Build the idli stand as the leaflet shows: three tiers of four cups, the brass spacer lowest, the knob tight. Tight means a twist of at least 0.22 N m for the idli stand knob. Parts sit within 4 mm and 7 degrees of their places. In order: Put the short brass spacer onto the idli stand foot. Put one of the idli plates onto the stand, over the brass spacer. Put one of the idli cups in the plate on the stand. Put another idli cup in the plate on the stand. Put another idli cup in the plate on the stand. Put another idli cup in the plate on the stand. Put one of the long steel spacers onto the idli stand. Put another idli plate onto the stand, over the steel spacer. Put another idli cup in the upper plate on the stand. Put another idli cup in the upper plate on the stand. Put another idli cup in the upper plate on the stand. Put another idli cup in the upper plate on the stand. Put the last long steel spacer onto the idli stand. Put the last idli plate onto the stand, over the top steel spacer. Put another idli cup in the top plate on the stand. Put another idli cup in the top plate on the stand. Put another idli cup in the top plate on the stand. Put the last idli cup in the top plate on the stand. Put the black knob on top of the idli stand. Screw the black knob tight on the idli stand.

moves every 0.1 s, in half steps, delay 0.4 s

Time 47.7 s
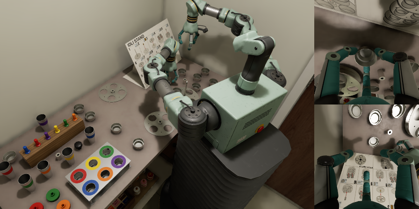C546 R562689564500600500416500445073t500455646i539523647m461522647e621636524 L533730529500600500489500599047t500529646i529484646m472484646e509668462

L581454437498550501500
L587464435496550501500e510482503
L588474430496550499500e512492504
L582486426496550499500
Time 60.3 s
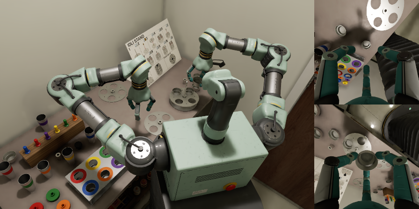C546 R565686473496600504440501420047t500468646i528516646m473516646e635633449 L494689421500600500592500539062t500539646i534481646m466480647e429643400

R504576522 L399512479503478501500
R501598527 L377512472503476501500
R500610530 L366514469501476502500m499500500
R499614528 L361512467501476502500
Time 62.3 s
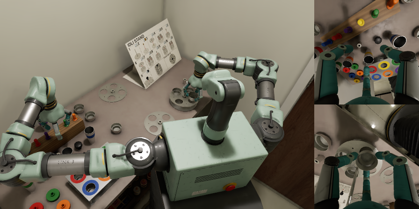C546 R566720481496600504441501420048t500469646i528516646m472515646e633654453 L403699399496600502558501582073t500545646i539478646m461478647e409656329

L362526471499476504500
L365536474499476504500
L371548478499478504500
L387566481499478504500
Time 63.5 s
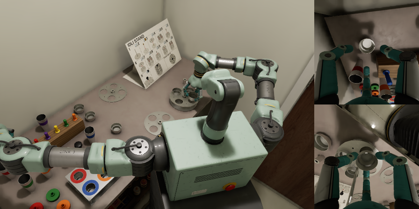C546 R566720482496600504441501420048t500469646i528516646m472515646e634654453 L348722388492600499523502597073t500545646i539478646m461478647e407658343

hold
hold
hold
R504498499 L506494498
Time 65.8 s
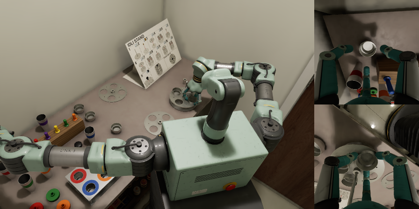C546 R566728482496600503440500420048t500469646i528516646m472516646e633659453 L348724388492600499520502598073t500545646i539478646m461478647e407658343

R502500499t500498500i501501500m498500500 L500568500t500495500i496502500m504502500
Rt500497500i502502500m497501500 L502562499t500495500i496502500m505502500
R501498497t500496500i503502500m496502500 L501540497t500495500i496502500m505502500
R503494497t500495500i504502500m496503500 L504520499t500495500i496502500m504503500
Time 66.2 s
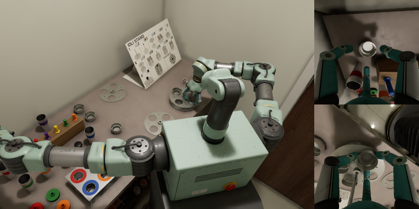C546 R566728482496600503440500420049t500468647i529516647m472516646e633659453 L348726388492600499520502598068t500541647i537479646m464479647e407659343

R503484497 Lt500495500i496502500m504503500
R504470499 Lt500495500i496502500m504503500
R501444497 Lt500495500i496502500m505502500
R500416494m499500500 Lt500495500i496503500m505502500
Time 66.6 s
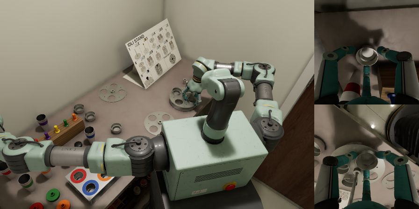C546 R566729482496600503440500420057t500464647i532518647m469518647e633660453 L348735388491600499520502598057t500536647i532481646m469482647e407661345

R500388489499500498500 Lt500498499i498502499m503502499
R502368487499500496500 Lt500495498i493504498m507504497
R502360495496500495500 L501488497t500493497i490506496m510507496
R505366509 L501472497
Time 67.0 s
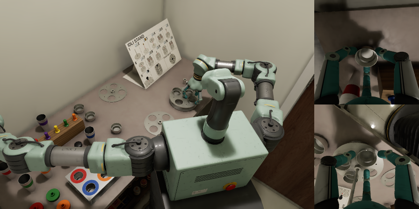C546 R566722482496600503440500420061t500461647i534519647m467519647e633655453 L348735388491600499520502598050t500531647i530482647m472483647e407662345

R509384518497500497500 L504446501500506500500i490505497m509506497
R507410521497500497500 L510418503500518500500m509505497
R507440514 L523394511500530500500i491505498
R505466509 L539380520501540502500
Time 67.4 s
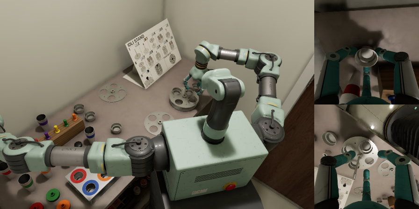C546 R566699482498600502440500420061t500461647i534519647m466519647e632642452 L348733388491600499520502598048t500531646i529483646m472485646e407661345

L560382536501544502500
L581394548499546503500
L597412559499546503500
L611430562500546500500
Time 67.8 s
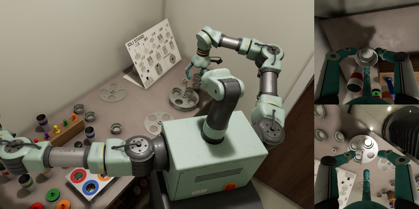C546 R566689484500600500440500420061t500461647i534519647m466519647e630634451 L351718391491600501536502593048t500531646i529483646m472484646e407657341

L620446563500546500500
L628458560500546500500
L632468559500546500500
L636474553500546500500
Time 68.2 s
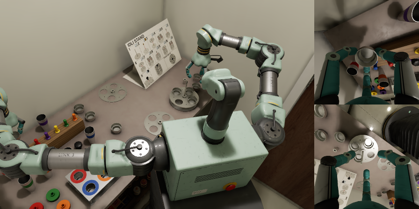C546 R567689484500600500440500420061t500461647i534519647m466519647e630634451 L364706399490599503556503583048t500531646i529483646m472484646e408655337

L639482550502546499500
L640488546502546499500
L643492542502546499500
Re494502500 L643494538500548500500e500488540
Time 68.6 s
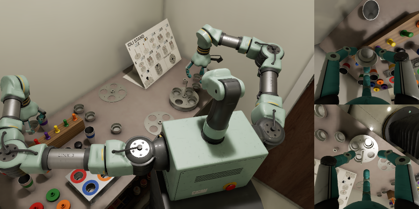C546 R566689484500600500440500420061t500461647i534519647m466519647e629634451 L387700410491599506577504564048t500531646i529483646m472484646e408654338

L643498536500548500500
L644500533500546500500
L644502533502546499500
L646504533502546499500
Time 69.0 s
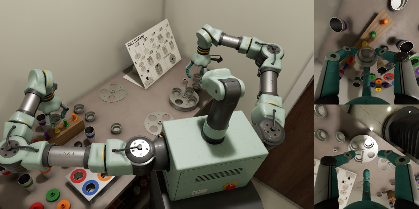C546 R566689484500600500440500420061t500461647i534519647m466519647e629634451 L406699416492599508589503545048t500531646i529483646m472484646e407654342

L644506533502546499500
L644508533499546498500
L644508533501548497500
L644508533501548497500
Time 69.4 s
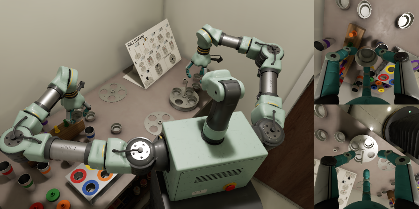C546 R566689484500600500440500420061t500461647i534519647m466519647e629634451 L429699423494599510598504520048t500531646i529483646m472484646e408652351

L642508534502546499500
L643506536502546499500i491506497e545486620
L643508538502546499500e553492623
L643506538502546499500e562494625
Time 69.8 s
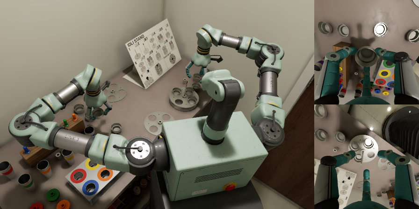C546 R566689484500600500440500420061t500461647i534519647m466519647e629634451 L451701428497599512600503495048t500531646i529483646m472484646e410650366

L642506540502546499500e570500624
L642504540501548497500e582498622
L638504540501548497500
L632504538499548498500
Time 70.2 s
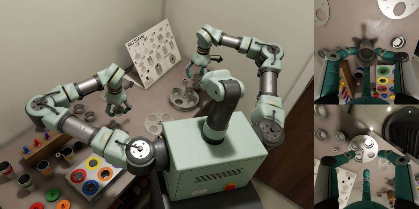C546 R567689484500600500440500420061t500461647i534519647m466519647e629634451 L474703435500599513595504470048t500531646i529483646m472484646e418649385

L618502534502546499500
L599500528502546499500
L571498519502538499500
L541496509
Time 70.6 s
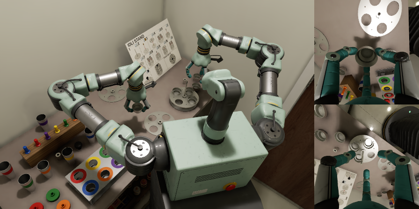C546 R567689484500600500440500420061t500461647i534519647m466519647e629634451 L496704442504599512584503446048t500531646i529483646m472484646e431648403

L518496502
hold
hold
hold
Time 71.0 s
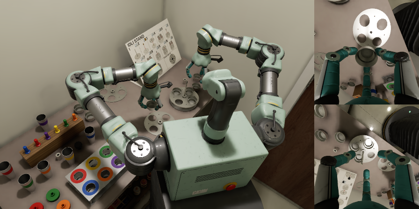C546 R567689484500600500440500420061t500461647i534519647m466519647e629634451 L509704446507599511570504429048t500531646i529483646m472484646e440647413

hold
hold
L499498496500502500500
L497500497
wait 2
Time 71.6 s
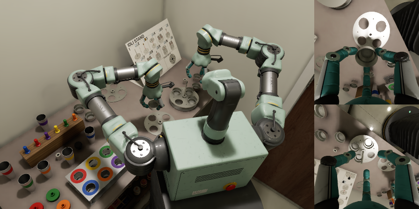C546 R567689484500600500440500420061t500461647i534519647m466519647e629634451 L510704446507599512569503428048t500531646i529483646m472484646e441647413

hold
B501499500
B505494500
B513483500
B523471501
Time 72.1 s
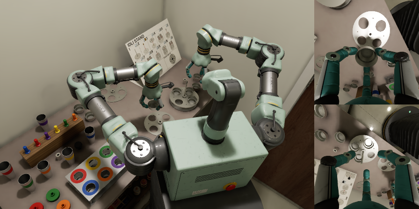C546 R567689484500600500440500420061t500461647i534519647m466519647e629634451 L509705446507599511569503427048t500531646i529483646m472484646e440647413

B530462501
R512506510498500501500 B535456501
R505500502 B536454501
B535456501
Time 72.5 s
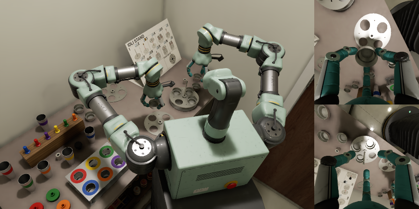C546 R570688489500600501440501420061t500461647i534519647m466519647e634634458 L513704451508599512569503428048t500531646i529483646m472484646e446647419

B530463500
B522472500
B513483500
hold
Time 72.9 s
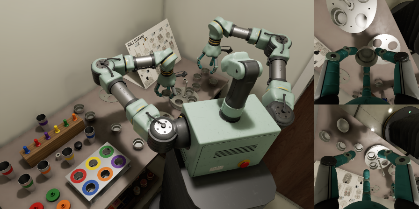C546 R588690511500600500440499420061t500461647i534519647m466519647e649634477 L530705472507599511569503428048t500531646i529483646m472484646e461647438

hold
hold
hold
hold
